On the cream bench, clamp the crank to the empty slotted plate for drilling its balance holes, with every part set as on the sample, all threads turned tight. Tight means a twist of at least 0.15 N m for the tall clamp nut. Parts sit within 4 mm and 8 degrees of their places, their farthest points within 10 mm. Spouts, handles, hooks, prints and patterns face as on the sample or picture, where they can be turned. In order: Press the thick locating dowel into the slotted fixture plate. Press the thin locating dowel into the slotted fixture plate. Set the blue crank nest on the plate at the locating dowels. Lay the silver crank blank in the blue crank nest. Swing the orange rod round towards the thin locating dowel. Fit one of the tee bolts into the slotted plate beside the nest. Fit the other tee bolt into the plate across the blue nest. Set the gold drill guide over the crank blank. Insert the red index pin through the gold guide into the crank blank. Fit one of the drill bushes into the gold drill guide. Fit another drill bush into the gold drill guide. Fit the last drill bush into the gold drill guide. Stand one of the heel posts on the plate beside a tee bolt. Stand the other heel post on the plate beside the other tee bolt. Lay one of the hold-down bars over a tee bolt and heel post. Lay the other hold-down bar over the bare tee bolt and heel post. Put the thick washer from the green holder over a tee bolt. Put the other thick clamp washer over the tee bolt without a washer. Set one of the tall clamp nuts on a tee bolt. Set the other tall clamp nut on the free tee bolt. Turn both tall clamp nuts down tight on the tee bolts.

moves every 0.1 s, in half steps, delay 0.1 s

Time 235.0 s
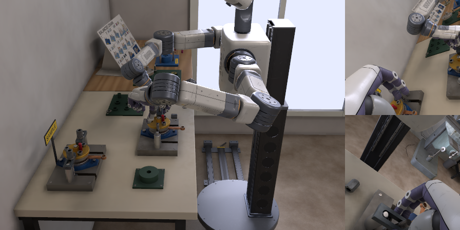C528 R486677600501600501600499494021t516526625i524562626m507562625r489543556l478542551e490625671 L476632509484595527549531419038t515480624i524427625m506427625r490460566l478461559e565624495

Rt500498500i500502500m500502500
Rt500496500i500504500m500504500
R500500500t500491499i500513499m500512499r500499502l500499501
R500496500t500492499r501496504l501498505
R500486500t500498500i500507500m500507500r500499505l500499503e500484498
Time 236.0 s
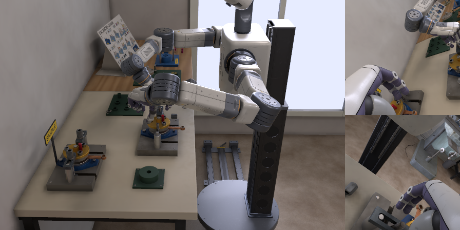C528 R486672600502600501600498494041t515519625i524574626m507575625r490541563l479539558e490622671 L476632509484595527549531419038t515480624i524427625m506427625r490460566l478461559e565624495

Rl500500501
Rr500499501
Rr500499501
hold
R498500502 B500500501
R498500504500502500500 B500500503
R498500506 B500500504
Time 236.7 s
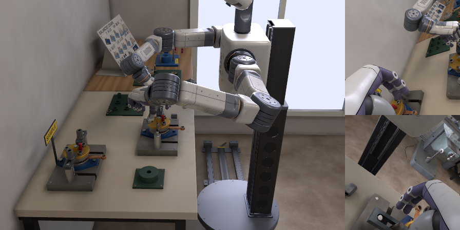C528 R486671600502600501600498494040t515519625i524574626m507575625r490540566l479539559e490622671 L477632509484595527549531419038t515480624i524427625m506427625r490460566l478461559e565624495

R497500508500502500500 B500500505
R495500512500504500500 B500500507
R495500514 B500500508
R495500514500504500500 B500500509
R495500516500504500500 B500500511
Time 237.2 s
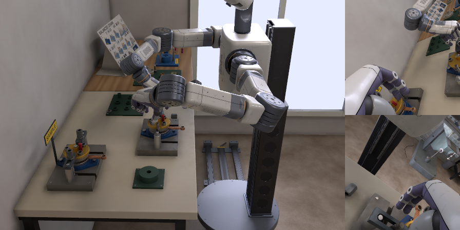C528 R486671600502600501600498494040t515519625i524574626m507575625r490540566l479539559e488622672 L480632506483595526552531420038t515480624i524427625m506427625r490460566l478461559e569624494

R495500518500506500500 B500500512
R495500520500506500500 B500500513
R493500522500506500500 B500500514
R492502524500506500500 B500500515
R490502525500506500500e494492528 B500500517
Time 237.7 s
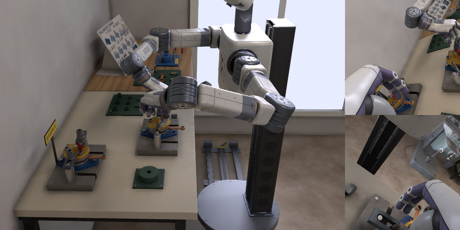C528 R486672600502600500600498494040t515519625i524574626m507575625r490540566l479539559e485622673 L487632500482595525556531423038t515480624i524427625m506427625r490460566l478461559e576624493

R490500525500508500500 B500500518
R490498525500508500500 B500500518
R492500530500508500500 B500500519
R490500529500508500500 B500500520
R490500531500510500500 B500500521
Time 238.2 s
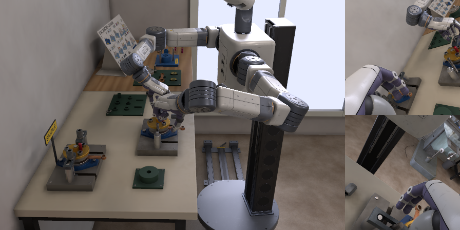C528 R486672600502600500600498495040t515519625i524574626m507575625r490540566l479539559e480621674 L497632493480595524561531427038t515480624i524427625m506427625r490460566l478461559e587624493

R490500531500510500500 B500500521
R490500533500508500500 B500500522
R488500535500508500500 B500500523
R488500535502510500500e495496540 B500500523
R488500535500510500500e495492542 B500500524
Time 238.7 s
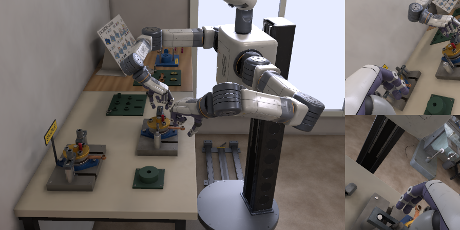C528 R486672600502600501600498495040t515519625i524574626m507575625r490540566l479539559e475621676 L510632486478595522567531433038t515480624i524427625m506427625r490460566l478461559e599624493

R488500535500510500500 B500500524
R487500537500510500500 B500500524
R489500537500512500500 B500500524
R487500537500512500500 B500500525
R487500537500510500500 B500500525
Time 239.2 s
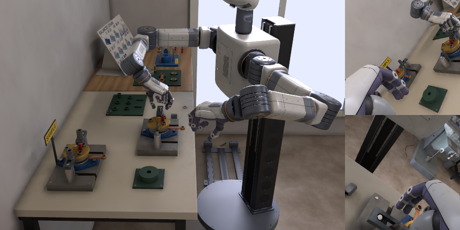C528 R487672600502600501600498494040t515519625i524574626m507575625r490540566l479539559e470621677 L524632480476595520573531439038t515480624i524427625m506427625r490460566l478461559e612623495

R488500535500510500500e497494540 B500500524
R488500535500510500500 B500500524
R488500535500510500500 B500500524
R490500535500510498500 B500500524
R490500535500510498500 B500500523
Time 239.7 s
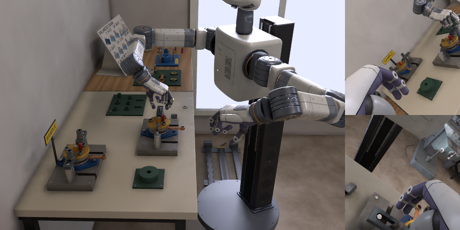C528 R487672599502600500600498495040t515519625i524574626m507575625r490540566l479539559e465621677 L540632474474595517579531447038t515480624i524427625m506427625r490460566l478461559e625624498

R488500535500510500500 B500500522
R488500533500510500500 B500500522
R490500531500508500500e500496536 B500500522
R490500531502508500500e501492538 Le500500498 B500500522
R490500531502508500500e501492538 B500500520
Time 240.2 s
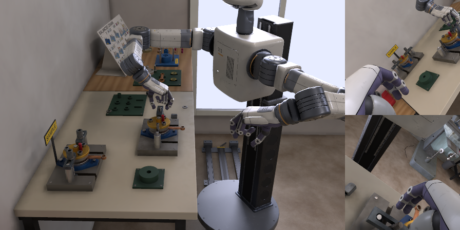C528 R487672599502600501600498495040t515519625i524574626m507575625r490540566l479539559e461620677 L553632471473595515583531453038t515480624i524427625m506427625r490460566l478461559e637623502

R490500529500508500500 B500500519
R490498527500508500500 B500500519
R490498527500508500500 B500500518
R492500526500508500500 B500500517
R492500524500508500500 B500500516
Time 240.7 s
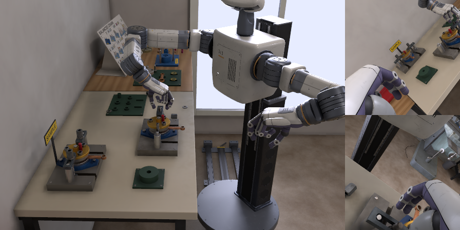C528 R487671599502600501600498495040t515519625i524574626m507575625r490540566l479539559e459620677 L564632469472595513586531459038t515480624i524427625m506427625r490460566l478461559e646625506

R493500522500506500500 B500500515
R493500522500506500500 B500500514
R493500520 B500500512
R493500518500504500500 B500500511
R495502514500504500500 B500500510
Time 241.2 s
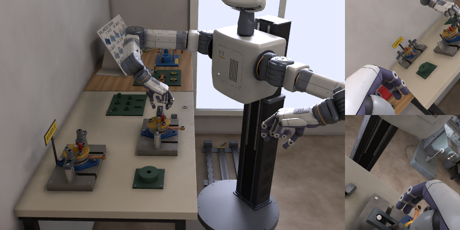C528 R487671599502600501600498495040t515519625i524574626m507575625r490540566l479539559e457621677 L573632468471595512588531464038t515480624i524427625m506427625r490460566l478461559e652625509

R495502512500504500500 B500500509
R495500510500504500500 B500500508
R495500510 B500500506
R497500508 B500500504
R500500506 B500500503
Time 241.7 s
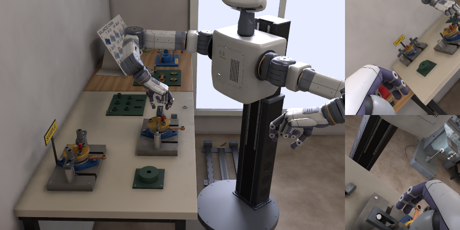C528 R487672599502600500600498495040t515519625i524574626m507575625r490540566l479539559e456621677 L578632467471595511589531466038t515480624i524427625m506427625r490460566l478461559e656625510

R500500504500502500500 B500500502
hold
hold
R500500502i500501500m500501500
R499498514500498500500t500492500i500509500m500509500
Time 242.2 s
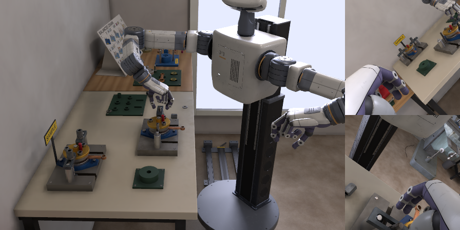C528 R487672600502600500600498494041t515519625i524574626m507575625r490540566l479539559e456621677 L578632467471595511589531466038t515480624i524427625m506427625r490460566l478461559e656625511

R500494532500494500500
R498490562500488500500
R498488590500484502500t500497500
R497500602500482502500e516502583
R497518600500480502500e521504582
